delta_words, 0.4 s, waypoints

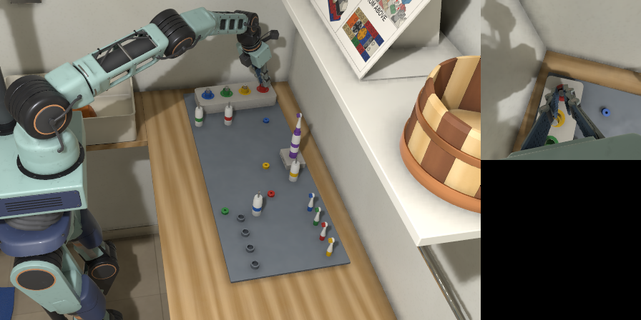R 146 1044 1491, 30 91 28, 68 0 -73, 13. Base. Camera 1132, 4 69 72, 100 -6 0

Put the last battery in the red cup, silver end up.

R down 1 cw 1 open 13 B499500500
